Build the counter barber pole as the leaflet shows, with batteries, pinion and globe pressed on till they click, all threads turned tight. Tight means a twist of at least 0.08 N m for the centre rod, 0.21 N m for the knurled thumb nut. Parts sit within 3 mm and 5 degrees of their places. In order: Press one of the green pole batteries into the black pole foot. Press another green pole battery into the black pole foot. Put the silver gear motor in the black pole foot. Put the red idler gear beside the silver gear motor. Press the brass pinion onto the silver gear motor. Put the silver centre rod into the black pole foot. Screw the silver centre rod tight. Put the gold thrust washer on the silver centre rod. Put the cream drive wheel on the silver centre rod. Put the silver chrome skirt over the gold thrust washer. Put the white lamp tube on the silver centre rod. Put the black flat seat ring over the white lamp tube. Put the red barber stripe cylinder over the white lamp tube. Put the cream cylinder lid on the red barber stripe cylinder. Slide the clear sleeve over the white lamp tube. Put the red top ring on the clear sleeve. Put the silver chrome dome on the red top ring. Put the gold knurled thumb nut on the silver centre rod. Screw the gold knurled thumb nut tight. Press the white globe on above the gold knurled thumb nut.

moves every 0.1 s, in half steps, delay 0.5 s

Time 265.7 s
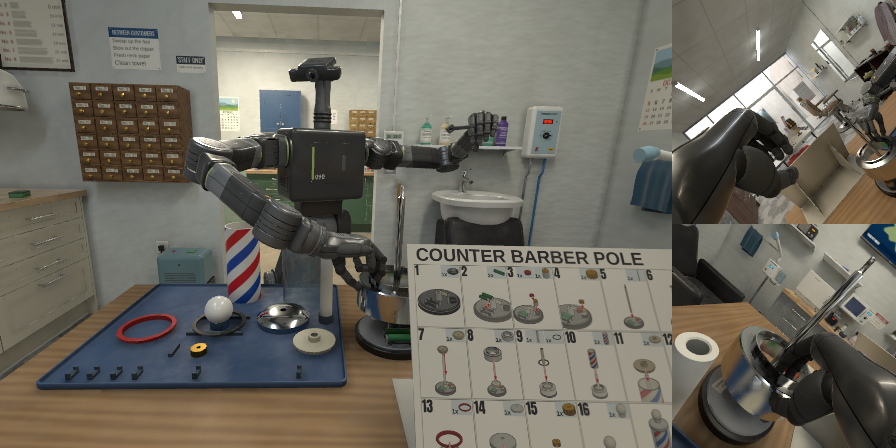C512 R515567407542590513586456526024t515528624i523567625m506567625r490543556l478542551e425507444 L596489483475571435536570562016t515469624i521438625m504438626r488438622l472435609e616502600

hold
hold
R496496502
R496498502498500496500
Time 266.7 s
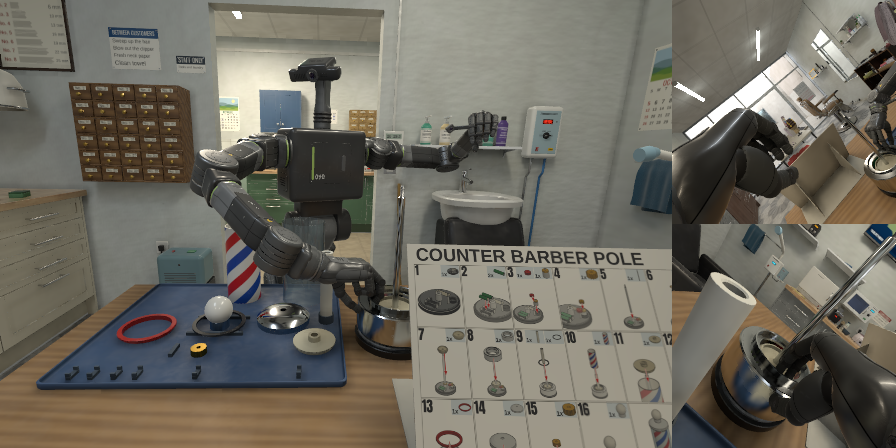C512 R515573407543590512586456526024t515528624i523567625m506567625r490543556l478542551e427512444 L596489483475571435536570562016t515469624i521438625m504438626r488438622l472435609e616502600

R496504502e504506498
R496500502e502504499
Re500502500
hold
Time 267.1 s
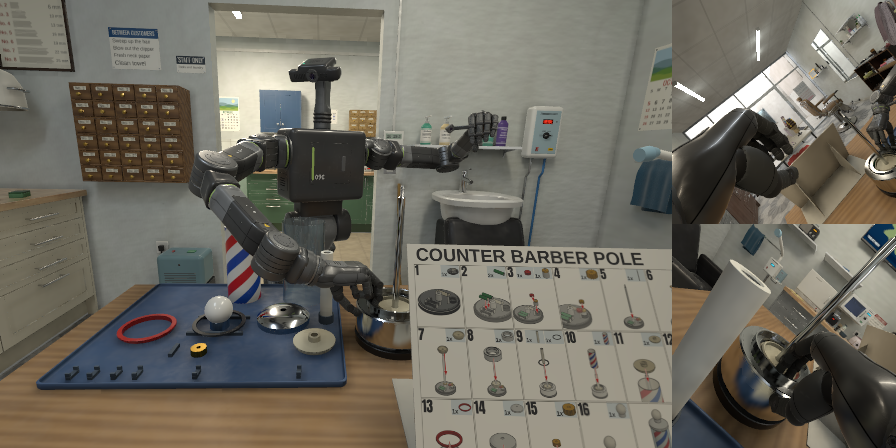C512 R514575407544589511585454526024t515528624i523567625m506567625r490543556l478542551e427513444 L596489483475571435536570562016t515469624i521438625m504438626r488438622l472435609e616502600

hold
R498496501
hold
R496494502
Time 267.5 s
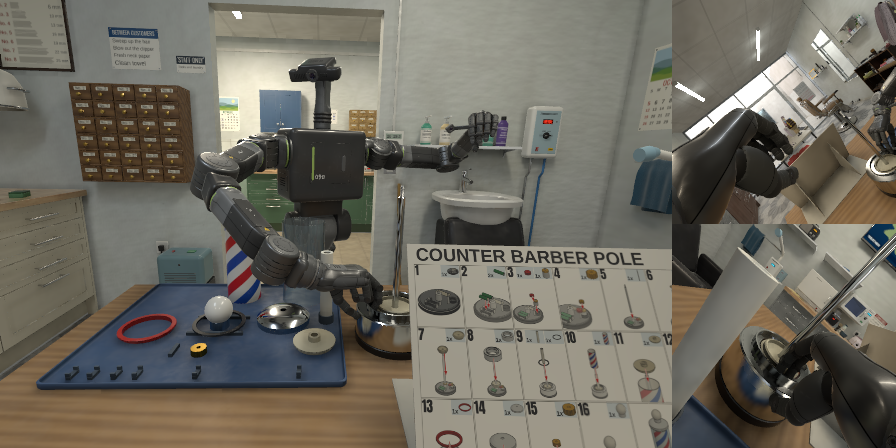C512 R514577407544589511585454526024t515528624i523567625m506567625r490543556l478542551e427513444 L596489483475571435536570562016t515469624i521438625m504438626r488438622l472435609e616502600

R494494505
Rt501519494i499490497
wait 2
R498498501
R498500501500500500500t501515496i499492498m500492497
Rt500505499i500497499m500497499
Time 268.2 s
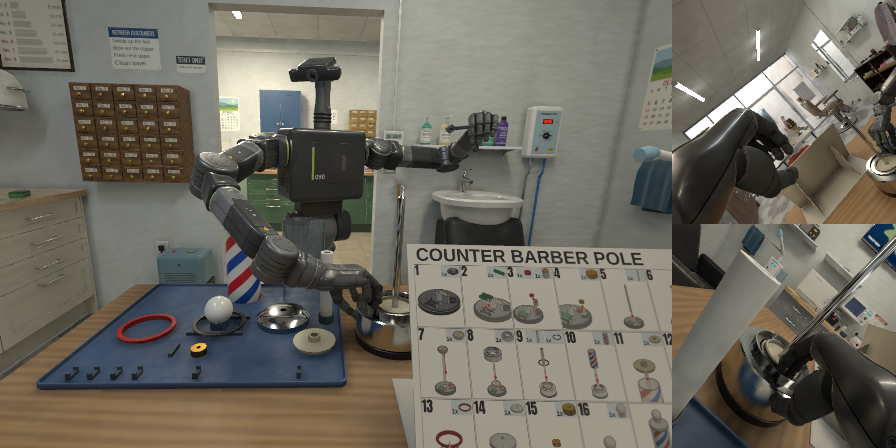C512 R514576408544589511585454526024t515528624i523566625m506567625r490543556l478542551e426513445 L596489483475571435536570562016t515469624i521438625m504438626r488438622l472435609e616502600

Rt500499500i500501500m500501500
Rt500499500i500501500
Rt500498500i500502500m500502500
Rt500498500i500502500m500502500
Rt500496500i500504500m500504500
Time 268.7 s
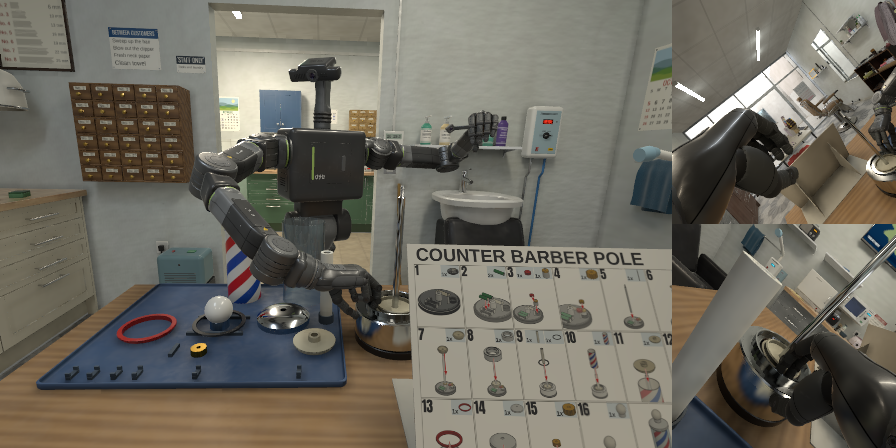C512 R514577408544589511585454526024t514527624i523567625m506567625r490543556l478542551e426513444 L596489483475571435536570562016t515469624i521438625m504438626r488438622l472435609e616502600

hold
Ri500502500r500499502l501498502
Rr500498506l501498505
Rt501499500r500498504l500499504
Ri500501500r500497504l500499503
R496498500r500499505l500500502
